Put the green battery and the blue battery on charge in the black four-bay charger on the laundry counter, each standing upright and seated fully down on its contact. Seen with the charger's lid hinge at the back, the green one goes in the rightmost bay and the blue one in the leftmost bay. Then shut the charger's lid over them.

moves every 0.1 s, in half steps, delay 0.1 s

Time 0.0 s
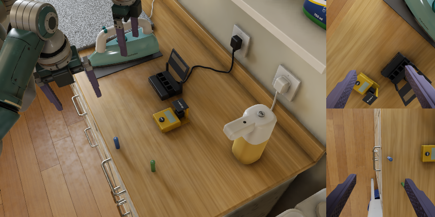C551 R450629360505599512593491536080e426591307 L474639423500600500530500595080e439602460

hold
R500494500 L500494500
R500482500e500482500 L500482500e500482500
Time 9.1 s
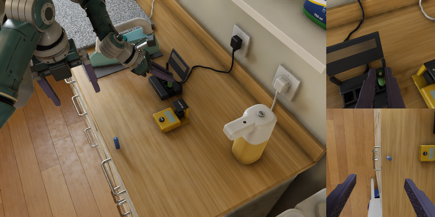C551 R450624360505599512593491536080e426587307 L504674423571569514519500402013e435612458

L500514500
L500520500
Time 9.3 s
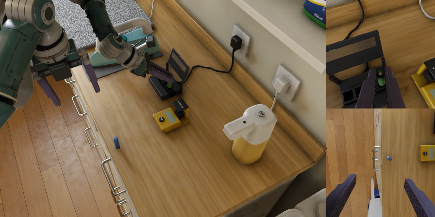C551 R450624360505599512593491536080e426587307 L504675423571569514519500402013e435612458

L500526500
L500526500
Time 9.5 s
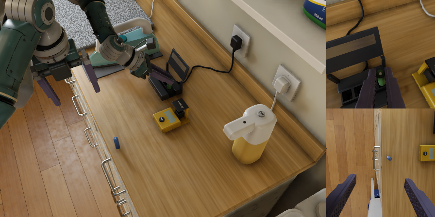C551 R450624360505599511593491536080e426587307 L504678423571569514519500402013e435614457

L498524499
L498518499
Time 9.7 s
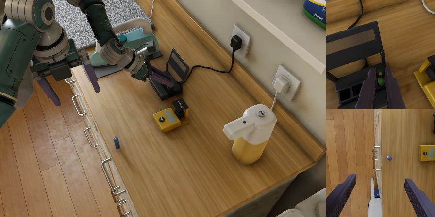C551 R450624360505599511593491536080e426587307 L504680423571569514519500402013e435615457

L500510500
hold
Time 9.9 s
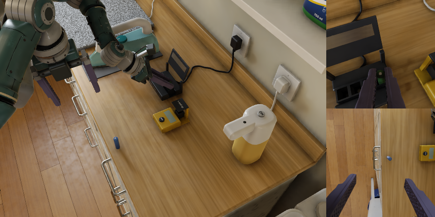C551 R450624360505599511593491536080e426587307 L504682423571569514519500402013e435616456

hold
L500500500
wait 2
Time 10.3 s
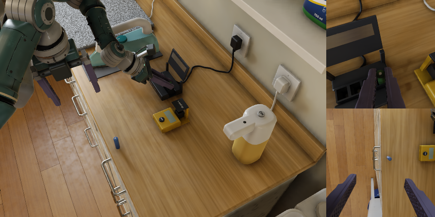C551 R450624360505599512593491536080e426587307 L504682423571569514519500402013e435616456

hold
L500500500500500500515
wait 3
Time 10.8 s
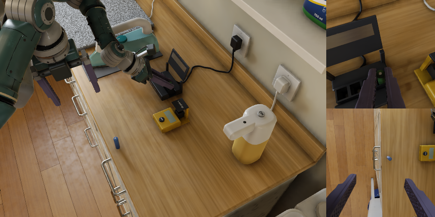C551 R450624360505599512593491536080e426587307 L504682423571569514519500402013e435616456

hold
hold
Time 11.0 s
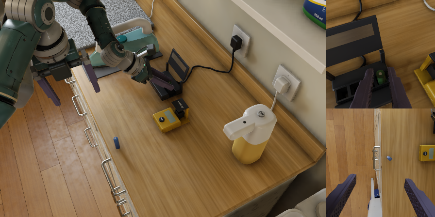C551 R450624360505599512593491536080e426587307 L504682423571569514519500402028e435616456

hold
L492484497
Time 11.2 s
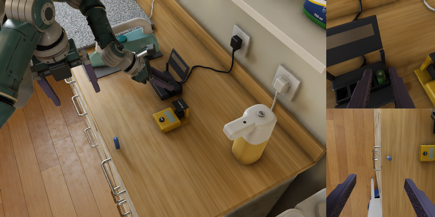C551 R450624360505599512593491536080e426587307 L504682423571569514519500402028e435616456

L483466494500502500500
L466454477500512500500
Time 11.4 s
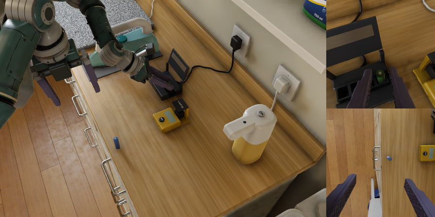C551 R450624360505599512593491536080e426587307 L503678422571569514519500402028e435614458

L447456453500524500512
L435470432501534503500
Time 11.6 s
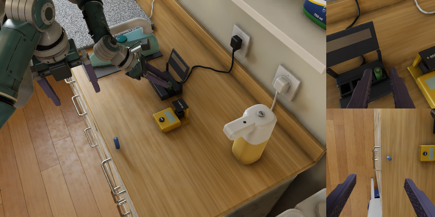C551 R450624360505599512593491536080e426587307 L497673417572569508511500401028e433612460

L433488425501538503500
L435498421501540503500
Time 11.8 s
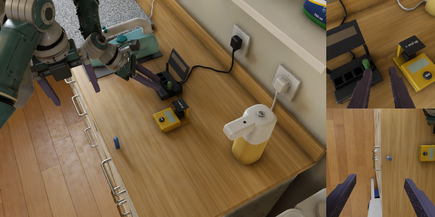C551 R450624360505599512593491536080e426587307 L490672410571570499497501400036e433612461

L434500423499542502500
L434498423499542502500
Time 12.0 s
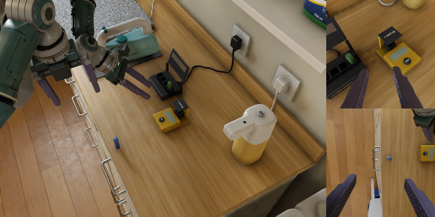C551 R450624360505599511593491536080e426587307 L484672402570570488483501402040e432612461

L433498425499542504500
L434500423501540504500
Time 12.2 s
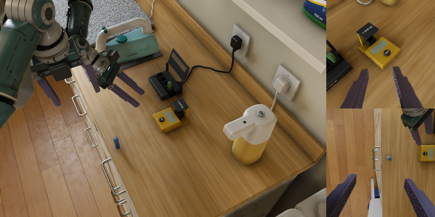C551 R450624360505599511593491536080e426587307 L477671394567571478468500405040e432613460

L432500423501540503500
L430500417499540502500
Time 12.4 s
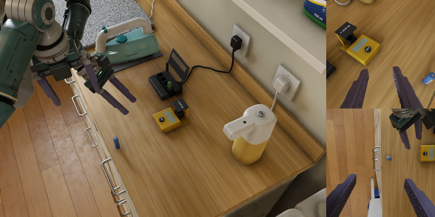C551 R450624360505599511593491536080e426587307 L469671386562572469455501411040e433616458

L431502420499536502500
L450508433499524502500
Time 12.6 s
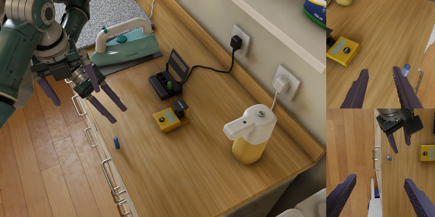C551 R450624360505599511593491536080e426587307 L462672377557572461443500418040e434619455

L475516451
L494514475
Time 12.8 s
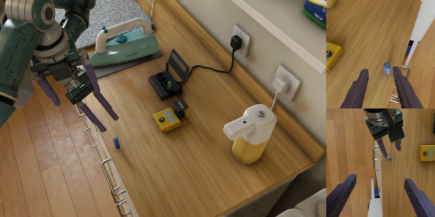C551 R450624360505599511593491536080e426587307 L459673372555572459440500420040e435623451

L500506489
hold
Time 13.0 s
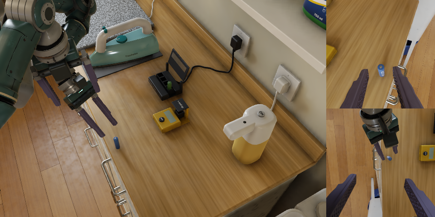C551 R450624360505599511593491536080e426587307 L459674371555572459440500420040e435624450

L500500500
hold
L503504499
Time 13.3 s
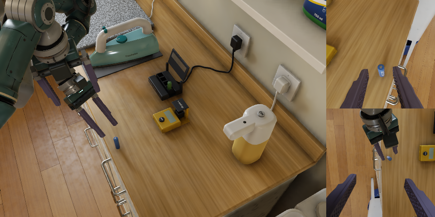C551 R450624360505599512593491536080e426587307 L459674370555572458440500420040e435624450

L508514495
L514526490500500500490
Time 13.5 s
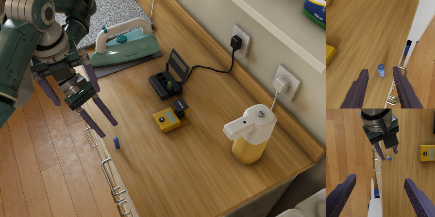C551 R450624360505599512593491536080e426587307 L460675370555572459440500420040e435624450

L518536485
L521538484500500500483
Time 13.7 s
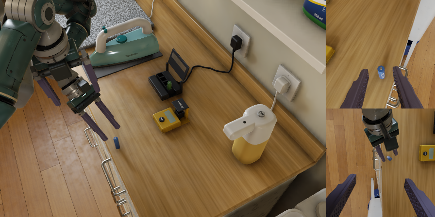C551 R450624360505599511593491536080e426587307 L462679369555572459440500420040e435625448

L517530487
L512518491
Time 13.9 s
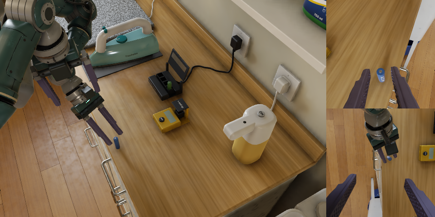C551 R450624360505599511593491536080e426587307 L464682367555572459440500420025e435627446

L506508496
hold
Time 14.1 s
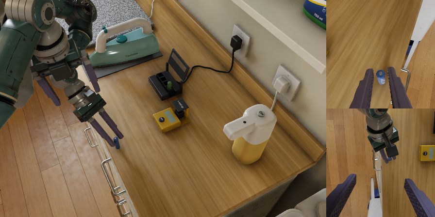C551 R450624360505599511593491536080e426587307 L464683367555572459440500420023e435627445

L500500500
L500500500500500500477
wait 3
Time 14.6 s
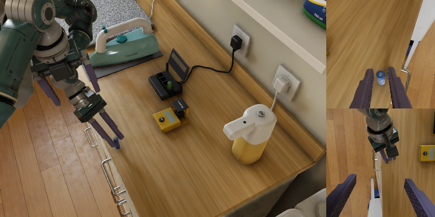C551 R450624360505599512593491536080e426587307 L464683367555572459440500420023e435627445

hold
hold
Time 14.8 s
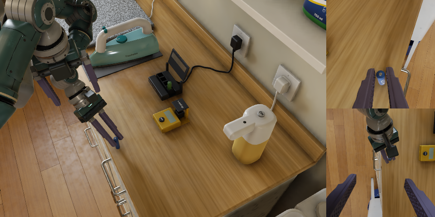C551 R450624360505599512593491536080e426587307 L464683367555572459440500420013e435627445

hold
hold
L499492502
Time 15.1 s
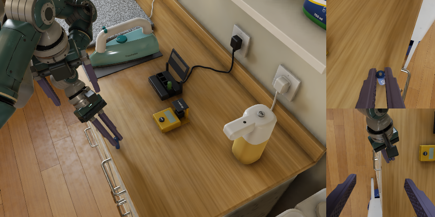C551 R450624360505599512593491536080e426587307 L464683367555572459440500420012e435627445

L499470502500498500500
L505448510500492500500
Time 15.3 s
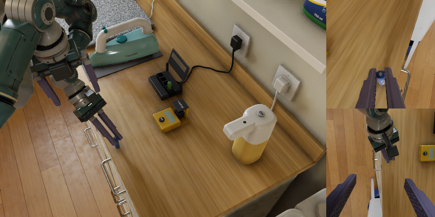C551 R450624360505599512593491536080e426587307 L464681367555572459440500420012e436626446

L517434536500478500500
L530438564500466500500
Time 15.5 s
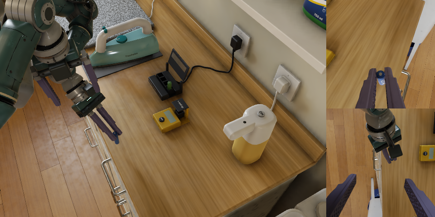C551 R450624360505599512593491536080e426587307 L466674370558572462446500416012e437624447

L540464584500460500500
L545488595501460498500
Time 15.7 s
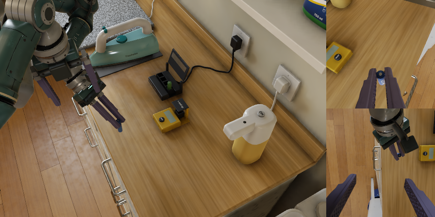C551 R450624360505599512593491536080e426587307 L470669378562573471458499409012e436621451

L545500599503458499500
L543500598502458501500
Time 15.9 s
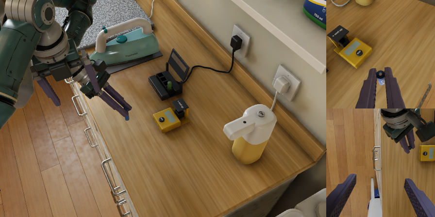C551 R450624360505599512593491536080e426587307 L474669389566572481472500404012e434618455

L544500597500460500500
L544500597500460500500
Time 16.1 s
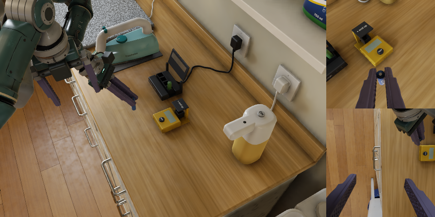C551 R450624360505599512593491536080e426587307 L479669399568573490486500401012e433615459

L542502596500460500500
L543500598500458500500
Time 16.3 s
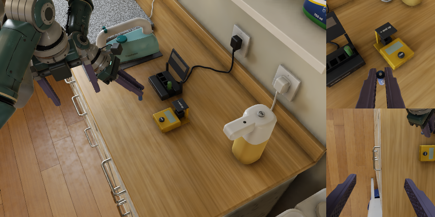C551 R450624360505599512593491536080e426587307 L483669409569573500501500400012e432612461

L544500601501458498500
L544500601503460499500
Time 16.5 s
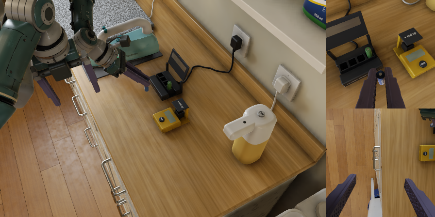C551 R450624360505599512593491536080e426587307 L488669419568572510516500401012e431610463

L544504603502464501500
L538510588500474500500
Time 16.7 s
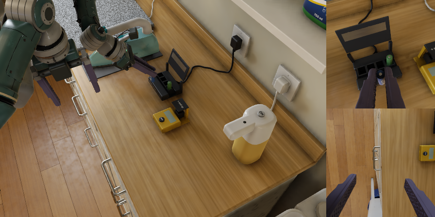C551 R450624360505599512593491536080e426587307 L493670430566573520529500404012e430608465

L527522561500486500500
L512528532
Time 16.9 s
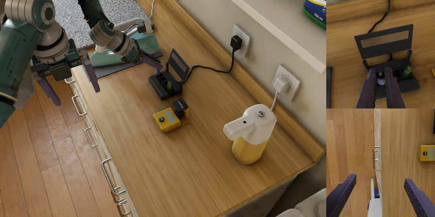C551 R450624360505599512593491536080e426587307 L496672437565573524534500406012e429607466

L505518510
hold
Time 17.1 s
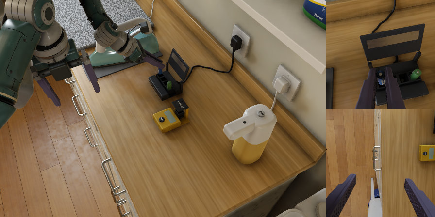C551 R450624360505599512593491536080e426587307 L496674439565573524535500406012e429607466

hold
L498500499
hold
L500502500
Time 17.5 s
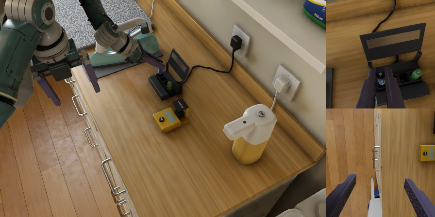C551 R450624360505599512593491536080e426587307 L496674438565572524534500406012e429607466

L500506500
L500514500
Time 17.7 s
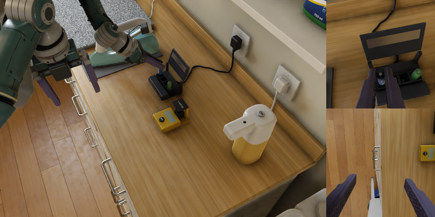C551 R450624360505599512593491536080e426587307 L496674438565572524534500406012e429607465

L500522500
L501526498
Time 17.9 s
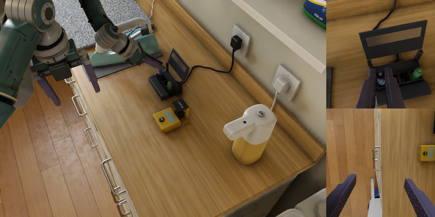C551 R450624360505599512593491536080e426587307 L496677438565573524534500406012e429608465

L499526497e507508492
L498524499
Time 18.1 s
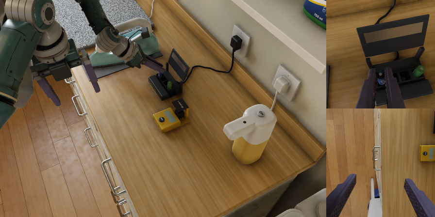C551 R450624360505599511593491536080e426587307 L496680438564573524534500406012e430610464

L502518501
L500512500
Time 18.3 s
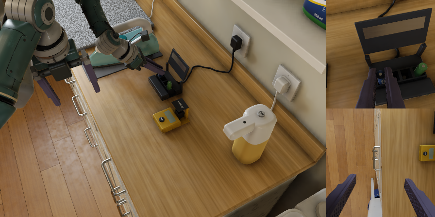C551 R450624360505599511593491536080e426587307 L496682438565572524534500406012e430610463

hold
hold
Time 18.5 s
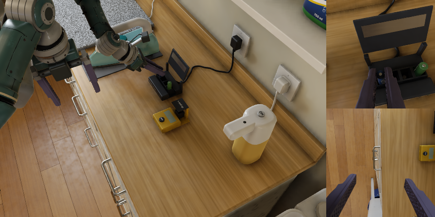C551 R450624360505599512593491536080e426587307 L497682438565572524534500406012e430610463

L500500500
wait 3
L500500500500500500516
hold
hold
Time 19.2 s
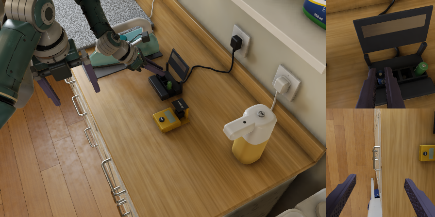C551 R450624360505599512593491536080e426587307 L497682438565572524534500406012e430610463

hold
hold
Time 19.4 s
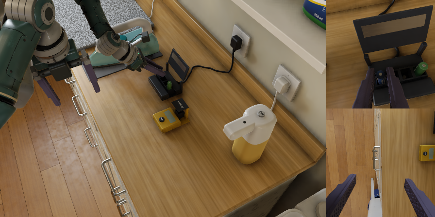C551 R450624360505599512593491536080e426587307 L497682438565572524534500406027e430611463

hold
L500496500
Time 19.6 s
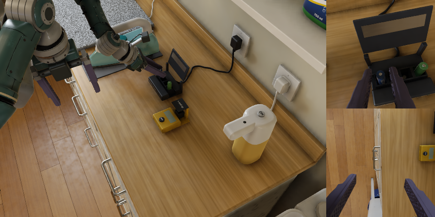C551 R450624360505599512593491536080e426587307 L497682438565572524534500406028e430611463

L501478498
L501456496
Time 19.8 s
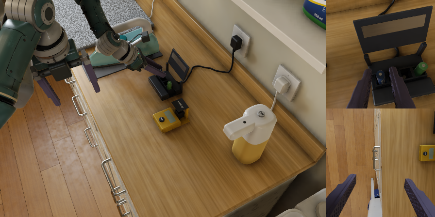C551 R450624360505599511593491536080e426587307 L497680438565573524534500406028e430610464

L507428492500496500500
L516410491500490500500
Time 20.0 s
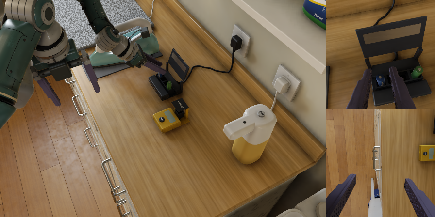C551 R450624360505599512593491536080e426587307 L497673437564572525535500406028e430607465

L543414494500488500500
L568434501500486500500
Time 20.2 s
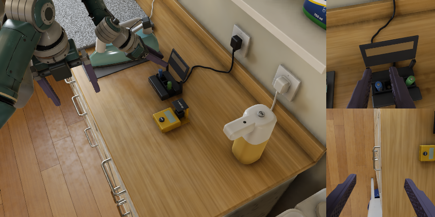C551 R450624360505599512593491536080e426587307 L501664437563572527539500408028e432605464

L587466506500488500500
L588500508500490500500
